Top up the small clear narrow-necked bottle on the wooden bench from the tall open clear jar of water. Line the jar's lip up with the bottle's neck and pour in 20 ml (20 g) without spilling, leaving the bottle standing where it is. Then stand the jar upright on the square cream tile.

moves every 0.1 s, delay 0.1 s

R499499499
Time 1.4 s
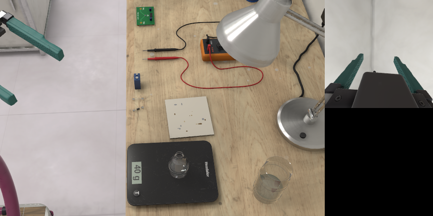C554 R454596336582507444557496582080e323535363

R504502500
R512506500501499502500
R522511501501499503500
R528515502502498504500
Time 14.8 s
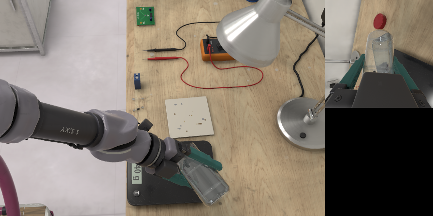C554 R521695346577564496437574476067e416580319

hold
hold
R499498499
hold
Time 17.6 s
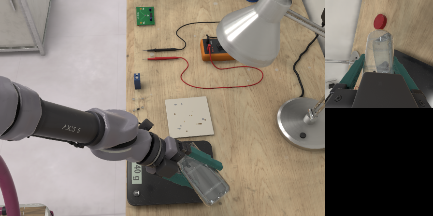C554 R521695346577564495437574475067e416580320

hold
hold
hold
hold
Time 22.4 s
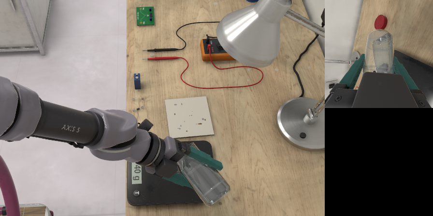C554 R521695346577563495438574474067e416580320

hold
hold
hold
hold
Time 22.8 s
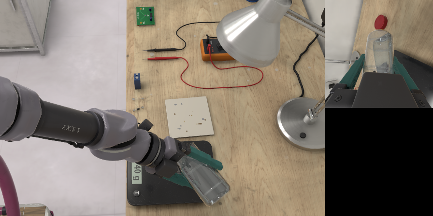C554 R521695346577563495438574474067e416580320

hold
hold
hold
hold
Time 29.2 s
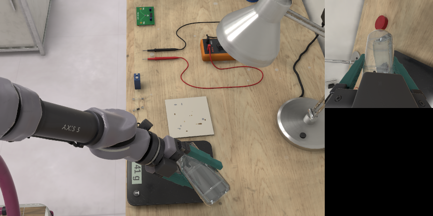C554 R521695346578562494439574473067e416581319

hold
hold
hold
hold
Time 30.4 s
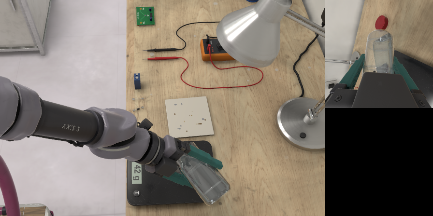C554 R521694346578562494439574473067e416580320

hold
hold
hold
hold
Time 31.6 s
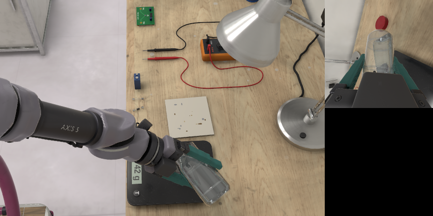C554 R521694346578562494439575473067e416581319

hold
hold
hold
hold
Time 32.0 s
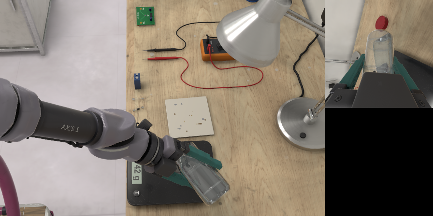C554 R521694346578562494439575473067e416581319

hold
hold
hold
hold
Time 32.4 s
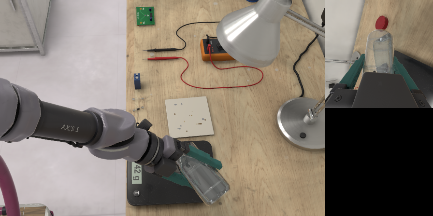C554 R521694346578562494439575473067e416581319

hold
hold
hold
hold
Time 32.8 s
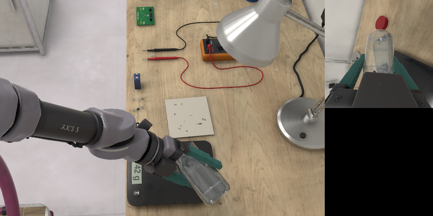C554 R521694346578562494439575473067e416581319

R500499500499500500500
hold
hold
hold
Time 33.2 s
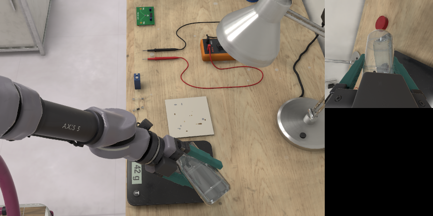C554 R521695346578562493439574472067e417581320

hold
hold
hold
hold
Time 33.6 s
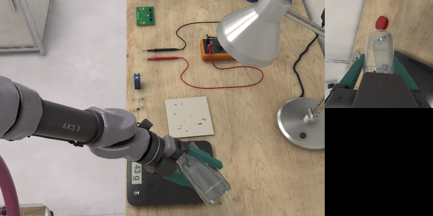C554 R521695346578562493439574472067e417581320

hold
hold
hold
hold
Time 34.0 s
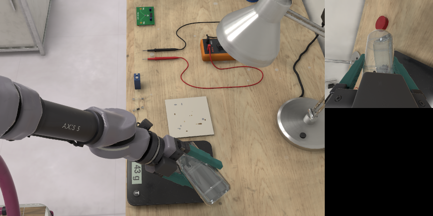C554 R521695346578562493439574472067e417581320

hold
hold
hold
hold
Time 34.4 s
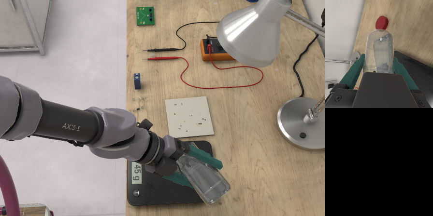C554 R521695346578562493439574472067e417581320

hold
hold
hold
hold
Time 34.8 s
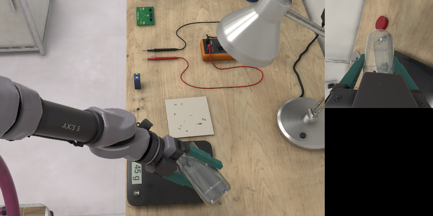C554 R521695346578562493439574472067e417581320

hold
hold
hold
hold
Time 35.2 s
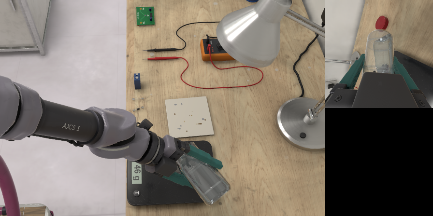C554 R521695346578562493439574472067e417581320

hold
hold
hold
hold
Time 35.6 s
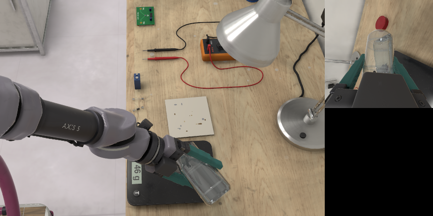C554 R521695346578562493439574472067e417581320

R498498500
hold
R498499499
R499499499
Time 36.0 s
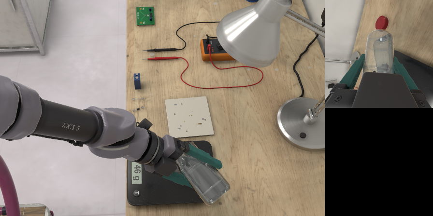C554 R521695346578562493439574472067e416580320

hold
hold
hold
hold
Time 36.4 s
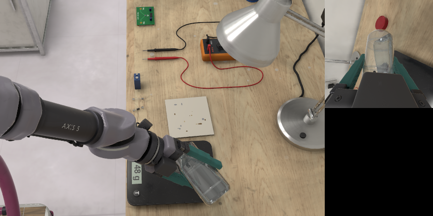C554 R521695346578562493439574472067e417580320

hold
hold
hold
hold
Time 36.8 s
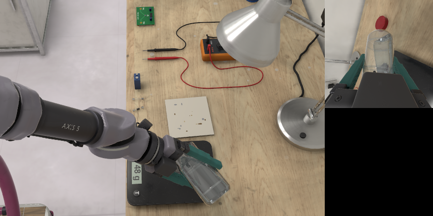C554 R521695346578562493439574472067e416580320

hold
hold
hold
hold
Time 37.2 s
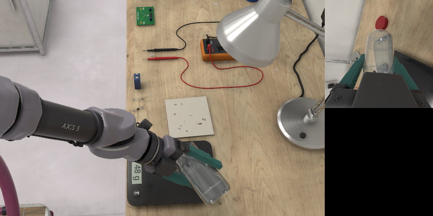C554 R521695346578562493439574472067e416580320

hold
hold
hold
hold
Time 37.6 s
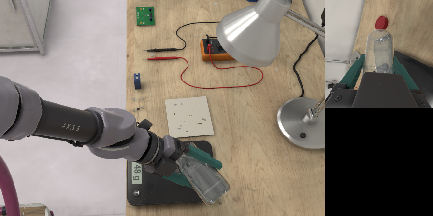C554 R521695346578562493439574472067e417580320

R499498499500500499500e499503494
R499497499e499504492
hold
hold
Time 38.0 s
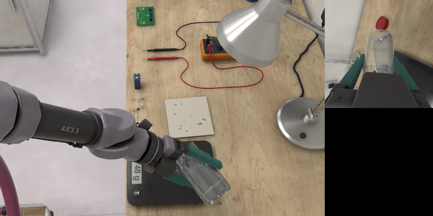C554 R521694346579561493440575472067e416581318

hold
hold
hold
hold
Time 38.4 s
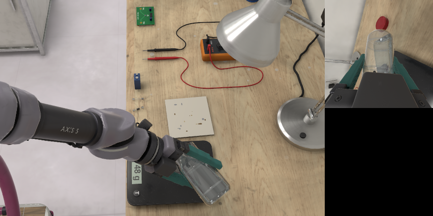C554 R521694346579561493440575472067e416581318

hold
hold
hold
hold
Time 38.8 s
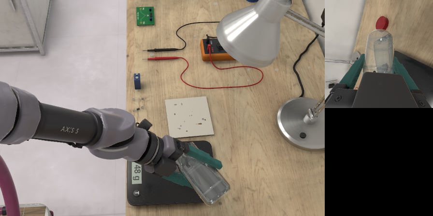C554 R521694346579561493440575472067e416581318

hold
hold
hold
hold
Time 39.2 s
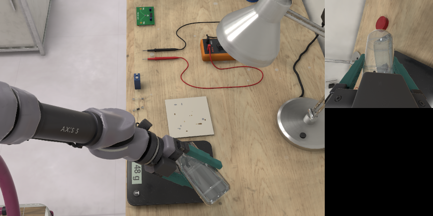C554 R521694346579561493440575472067e416581318

hold
hold
hold
hold
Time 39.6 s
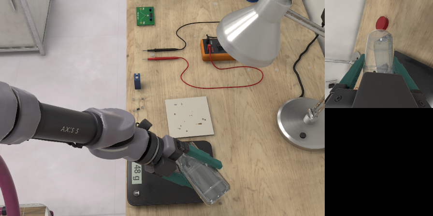C554 R521694346579561493440575472067e416581318

hold
hold
hold
hold
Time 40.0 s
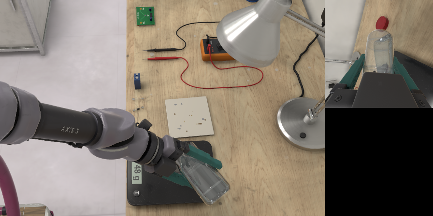C554 R521694346579561493440575472067e416581318

hold
hold
hold
hold
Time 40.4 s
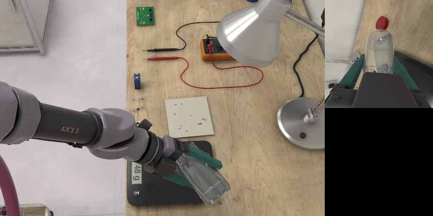C554 R521694346579561493440575472067e416581318

hold
hold
R499498500
R499498500500500499500e500505493
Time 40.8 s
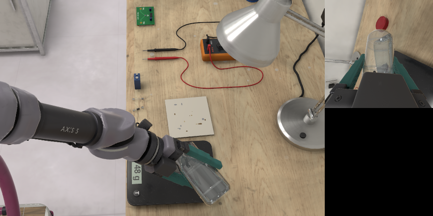C554 R521694346579561493440575472067e416581318

hold
hold
hold
hold
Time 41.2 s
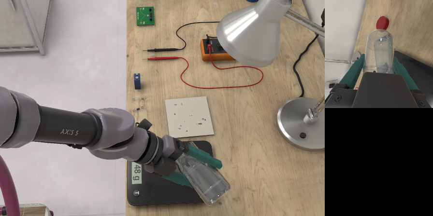C554 R521694346579561493440575472067e416583316

hold
hold
hold
hold
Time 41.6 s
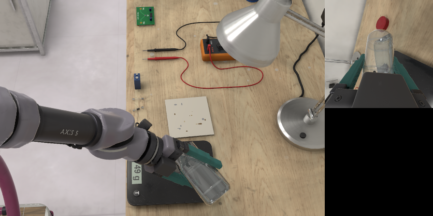C554 R521694346579561493440575472067e416583316

hold
hold
hold
hold
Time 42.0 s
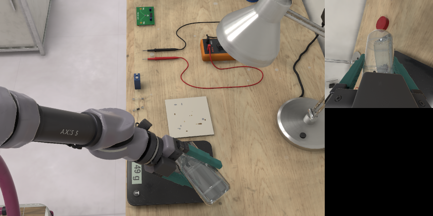C554 R521694346579561493440575472067e416583316

hold
hold
hold
hold
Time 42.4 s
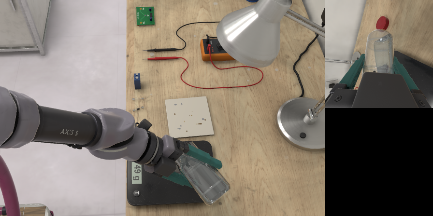C554 R521694346579561493440575472067e416583316

hold
hold
hold
hold
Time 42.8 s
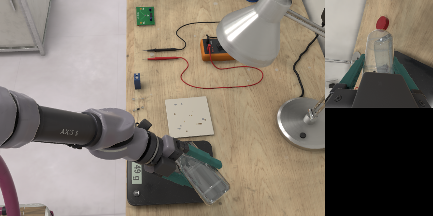C554 R521694346579561493440575472067e416583316

hold
hold
hold
hold
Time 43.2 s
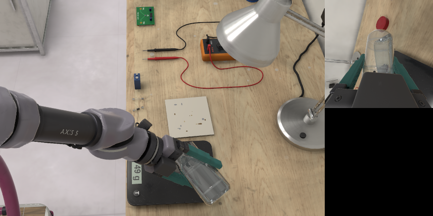C554 R521694346579561493440575472067e416583316

R499499499499500500500
hold
R499498500
hold
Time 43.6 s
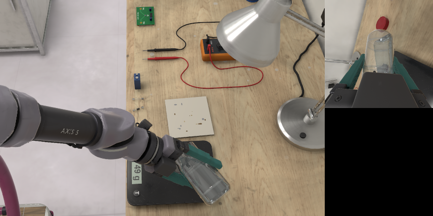C554 R521694346579561493440575472067e416582317

hold
hold
hold
hold
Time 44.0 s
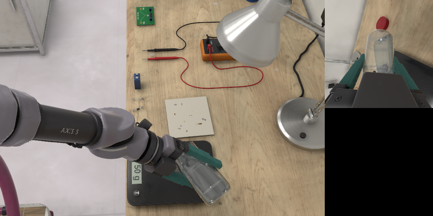C554 R521694346579561493440575472067e416582317

hold
hold
hold
hold
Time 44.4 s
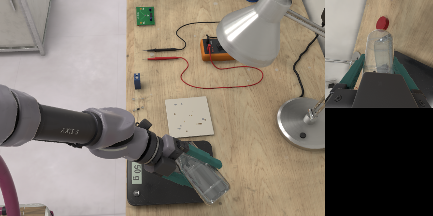C554 R521694346579561493440575472067e416582317

hold
hold
hold
hold
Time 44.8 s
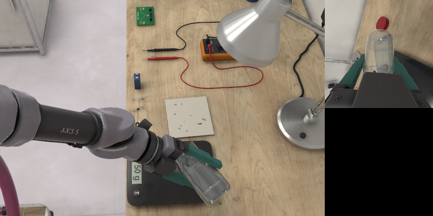C554 R521694346579561493440575472067e416582317

hold
hold
hold
hold
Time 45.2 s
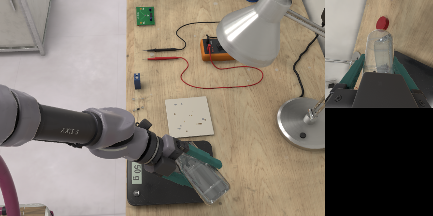C554 R521694346579561493440575472067e416582317

hold
hold
hold
hold
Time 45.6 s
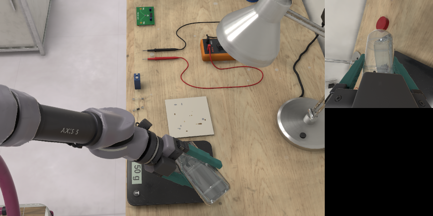C554 R521694346579561493440575472067e416582317

hold
hold
hold
hold
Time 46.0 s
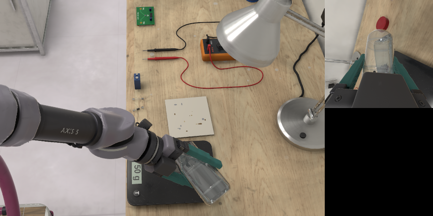C554 R521694346579561493440575472067e416582317

hold
hold
hold
hold
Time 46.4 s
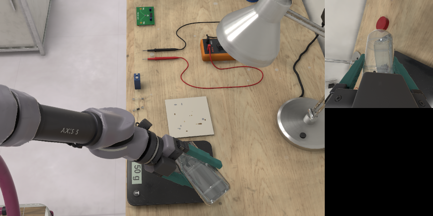C554 R521694346579561493440575472067e416582317

R499498499500500499500e500505493
hold
hold
hold
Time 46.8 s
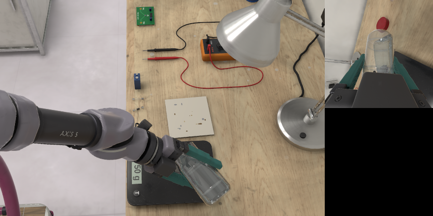C554 R521694346580560493441575472067e416583315

hold
hold
hold
hold
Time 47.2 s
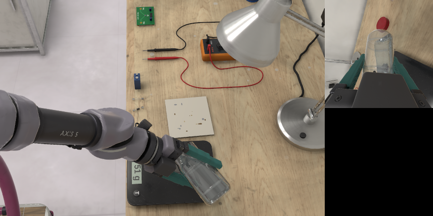C554 R521694346580560493441575472067e416583315

hold
hold
hold
hold
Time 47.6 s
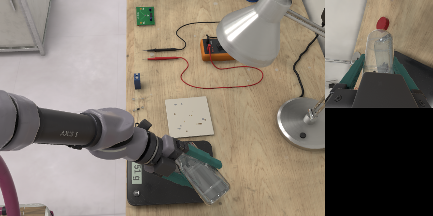C554 R521694346580560493441575472067e416583315

hold
hold
hold
hold
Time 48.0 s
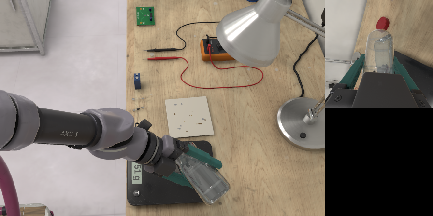C554 R521694346580560493441575472067e416583315

hold
hold
hold
hold
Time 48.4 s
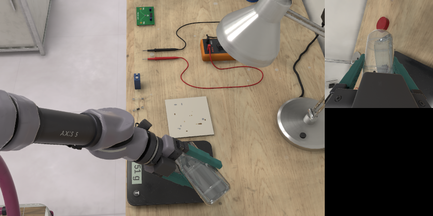C554 R521694346580560493441575472067e416583315

hold
hold
hold
hold
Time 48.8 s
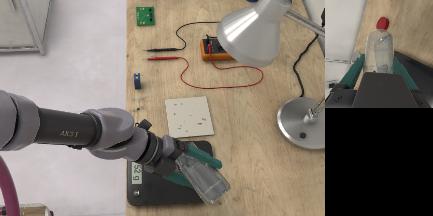C554 R521694346580560493441575472067e416583315

hold
hold
hold
hold
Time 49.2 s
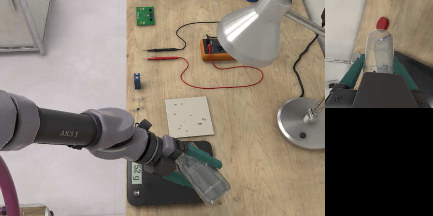C554 R521694346580560493441575472067e416583315

R499499500499500500500
hold
hold
R499498499
